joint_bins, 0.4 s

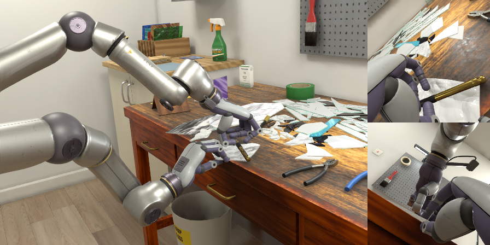R joints -35 102 56 7 -78 -21, 672 243 1, 87 39 -31, 29 13 95, 0, tips 17 46 136, 23 62 138, 6 62 138, -12 58 133. L joints 7 59 78 -90 15 76, 747 285 11, 4 1 -100, -99 -11 -4, 3, tips 18 -32 113, 25 -69 114, 6 -36 98, -11 -30 88. Camera 425 -696 392, 16 95 -28, 98 -19 -8

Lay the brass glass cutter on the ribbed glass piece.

128 128 128 128 128 128 0 128 128 128 128 128 128 128 128 128 128 128 128 124 121 131 147 130 110 8 128 128 128 128 128 128 128 128 128 128 128 128
